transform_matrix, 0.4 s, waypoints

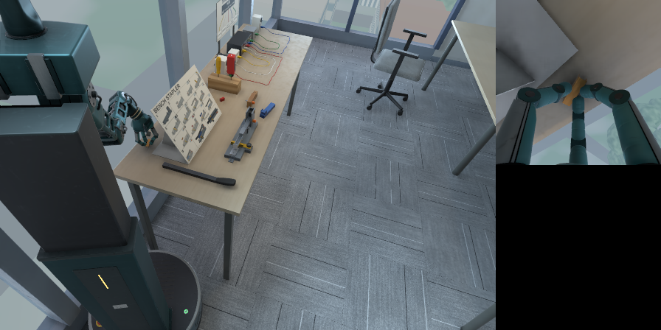R 528 -47 30, 0 0 -100, 11 99 0, 12, tips 0 -20 153, 10 6 151, -9 5 151. Base. Camera -587 -318 1024, 68 -14 -72, -13 -99 7
matrix: -0.994 0.110 0.002 0.528 0.110 0.994 0.001 -0.047 -0.001 0.001 -1.000 0.030; gripper: 0.012; thumb: 0.000 -0.020 0.153; index: 0.010 0.006 0.151; middle: -0.009 0.005 0.151
base: 0.000 0.000 0.000

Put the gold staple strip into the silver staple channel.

matrix: -0.886 0.304 0.350 0.433 0.276 0.953 -0.128 -0.075 -0.373 -0.016 -0.928 0.110; gripper: 0.000; thumb: 0.000 -0.014 0.150; index: 0.010 0.003 0.150; middle: -0.008 0.000 0.150
